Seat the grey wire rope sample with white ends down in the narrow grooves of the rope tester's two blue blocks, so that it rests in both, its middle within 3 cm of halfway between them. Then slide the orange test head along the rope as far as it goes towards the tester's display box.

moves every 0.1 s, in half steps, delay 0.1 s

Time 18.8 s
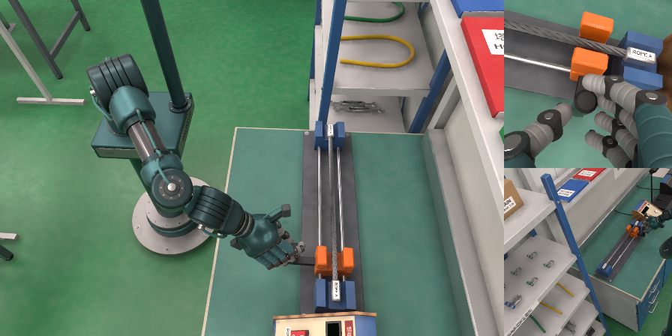C554 R511712343567574493510482402025t500474644i535505643m512518647r488516647l465505643

R452434504t500487500i500522503m500515499r500515500l500522503
R453426505t500487500i500520502m500512500r500513500l500520502
R455426505t500488501i500518501m500509501r500511500l500518501
R461432504
R469446503t500496500
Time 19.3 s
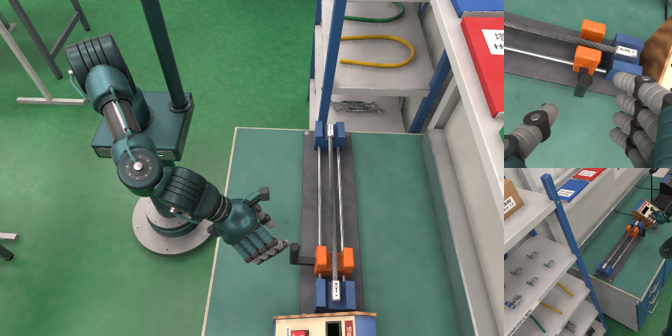C554 R500696344567574493510482402059t500459644i535534647m512536647r488536647l465534647

R477460502t500499500
R484472502t500501500
R492486501t500502500
Rt500503500
Rt500503500
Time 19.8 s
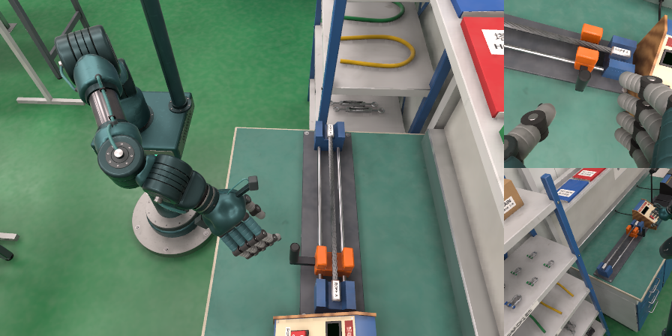C554 R496688345567574494510482402063t500457645i535538646m512538647r488538647l465538646

hold
hold
hold
hold
hold
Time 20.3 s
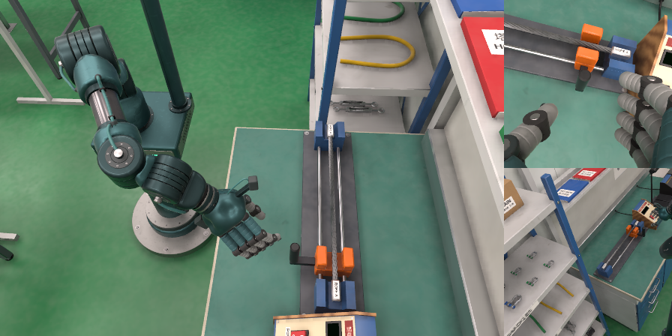C554 R496688345567574494510482402061t500459645i535538646m512538647r488538647l465538646

hold
hold
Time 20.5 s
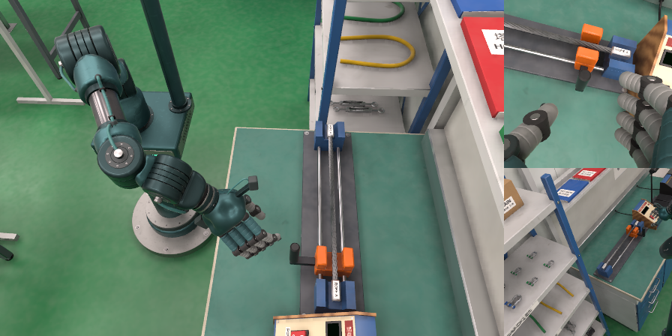C554 R496688345567574494510482402061t500459645i535538646m512538647r488538647l465538646

hold
hold
hold
hold
hold
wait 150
done
